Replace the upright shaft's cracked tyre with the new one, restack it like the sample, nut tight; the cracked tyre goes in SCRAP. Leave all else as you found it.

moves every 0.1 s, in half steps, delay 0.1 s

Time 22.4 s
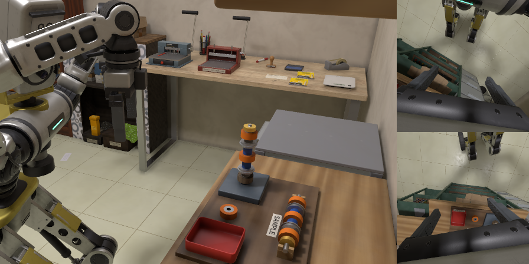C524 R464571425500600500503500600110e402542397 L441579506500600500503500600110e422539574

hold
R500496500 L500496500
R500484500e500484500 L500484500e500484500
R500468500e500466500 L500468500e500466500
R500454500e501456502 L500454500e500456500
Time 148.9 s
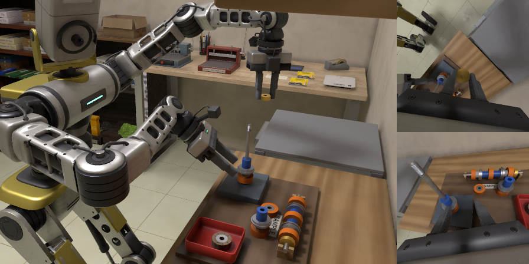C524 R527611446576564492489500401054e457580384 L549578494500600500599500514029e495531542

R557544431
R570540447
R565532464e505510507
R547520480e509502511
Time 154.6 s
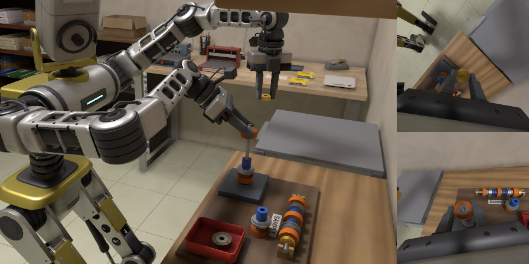C524 R536591460577564491489500401040e466566399 L549578494500600500599500514029e495531542

R500558500
R500548500
R500534500
R500522500
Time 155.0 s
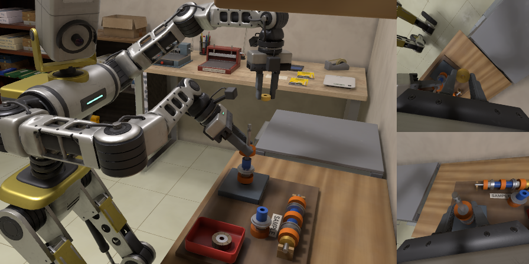C524 R536603460576564491489500401040e466572398 L549578494500600500599500514029e495531542

R500510500
hold
hold
hold
R500500500500500500514
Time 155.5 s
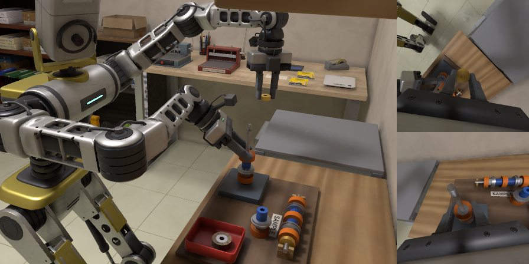C524 R536605460576564491489500401040e466572398 L549578494500600500599500514029e495531542

hold
hold
hold
R493496499
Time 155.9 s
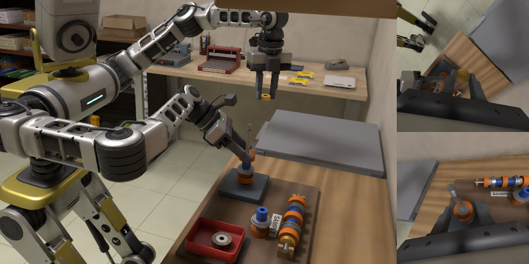C524 R536605460576564491489500401054e466572398 L549578494500600500599500514029e495531542

R482490500
R464484496
R445478487
R446484461
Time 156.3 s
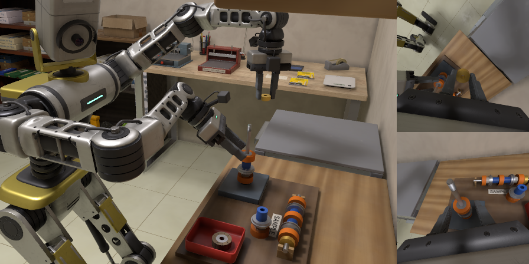C524 R528601459576564491489500401054e464571395 L549578494500600500599500514029e495531542

R466502429e454498434
R492516406
R507520400
R518522402
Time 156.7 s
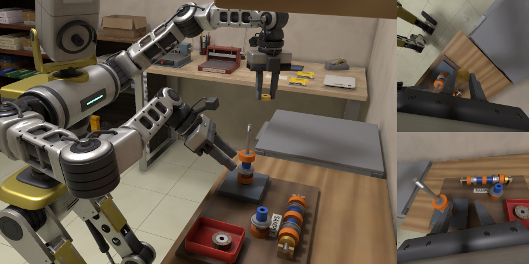C524 R525603440576564491489500401054e453573380 L549578494500600500599500514029e495531542

R530520404
R536518409
R541516416e465506473
R535514432e477502483
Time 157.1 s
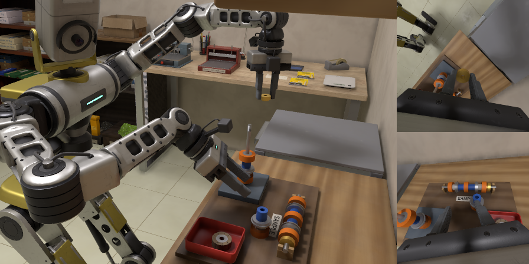C524 R532607421576564491489500401054e443575371 L549577494500600500599500514029e495531542

R525510453
R514504475
R505500491500500500500
hold
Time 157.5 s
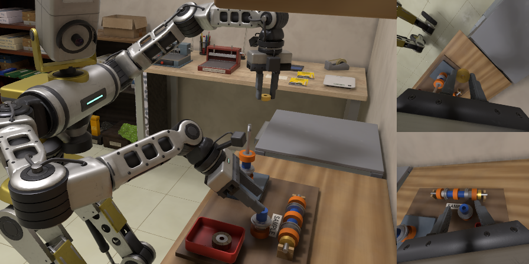C524 R536609414576564491489500401054e440576370 L549578494500600500599500514029e495531542

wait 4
R506506500500500500482
R510516498
R514526499
R517530499
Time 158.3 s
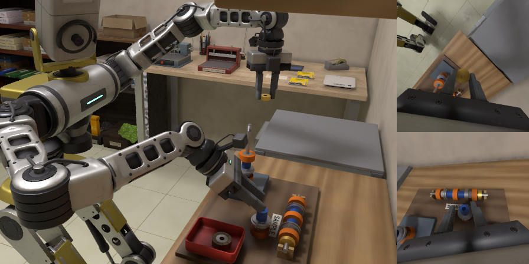C524 R537611414576564491489500401036e442578371 L549578494500600500599500514029e495531542

R513528498
R506522500
hold
R500504500
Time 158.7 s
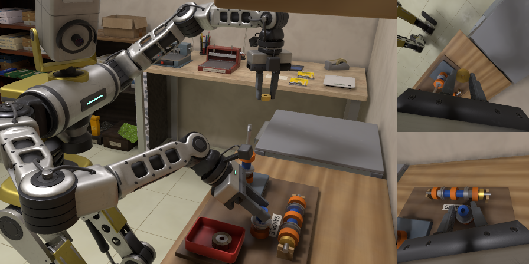C524 R539617414576564491489500401036e443580372 L549578494500600500599500514029e495531542

R500500500
hold
R500500500500500500464
hold
hold
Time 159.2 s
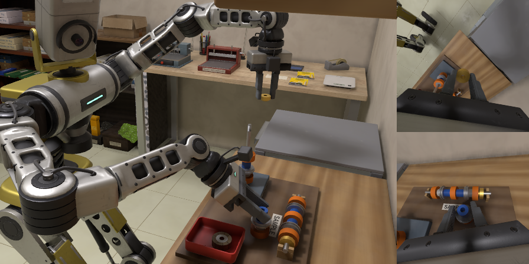C524 R539617414576564491489500401022e443580372 L549578494500600500599500514029e495531542

hold
R500498500
R500486500
R500470503
R498448514
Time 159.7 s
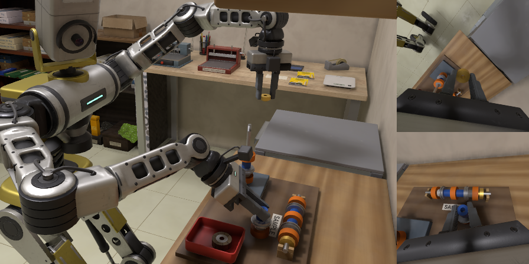C524 R539615414576564491489500401022e443579372 L549578494500600500599500514029e495531542

R498430527e515462510 Le501500498
R497418540e523456517
R497416550e526456522
R497418553e527456526
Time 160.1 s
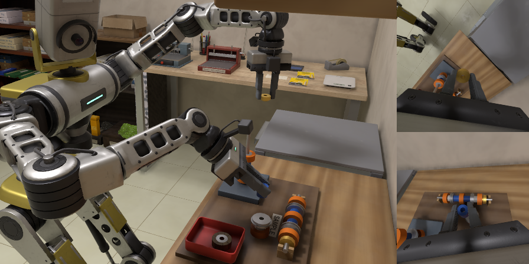C524 R539599420576564491489500401022e447570375 L549577494500600500599500514029e495531542

R497420556e529454533
R496420560
R496426566
R497436574
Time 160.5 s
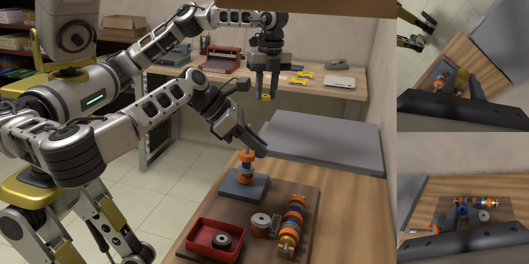C524 R538582433576564491489500401022e454560383 L549578494500600500599500514029e495531542

R495450583
R494470590
R494492590
R495514570
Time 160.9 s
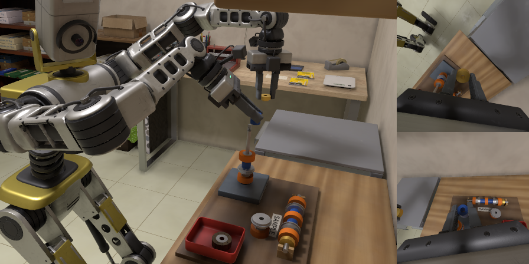C524 R537573452576564491489500401022e462554397 L549577494500600500599500514029e495531542

R497528543
R500530518
R499526504
R500520500
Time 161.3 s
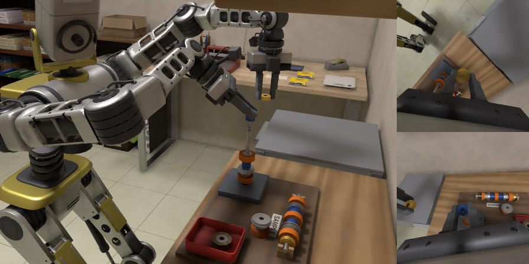C524 R536578460576564491489500401022e464556400 L549578494500600500599500514029e495531542

R500518500
hold
hold
hold
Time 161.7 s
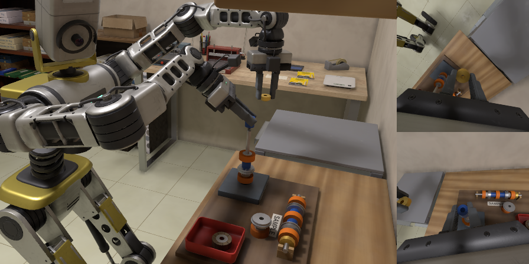C524 R536581460576564491489500401022e465557400 L549578494500600500599500514029e495531542

hold
R497506500500500497500
R494514500500500494500
R494520500
R496526502
